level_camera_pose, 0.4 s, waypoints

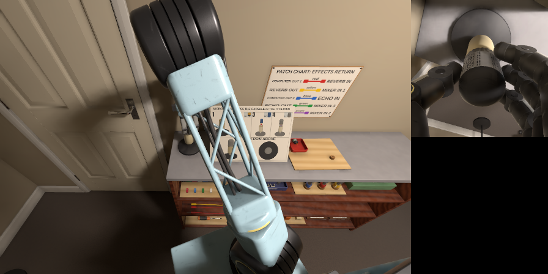R -94 624 683, 0 100 0, 36 0 -93, 46, tips 0 -33 176, 30 25 177, 0 37 179, -30 26 177. Camera 1623, 0 72 70, 100 0 0
R477656421500600500536500407046t500500500i500500500m500500500r500500500

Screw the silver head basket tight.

R477656421500600500538500408050t500498500i500502500m500502500r500502500
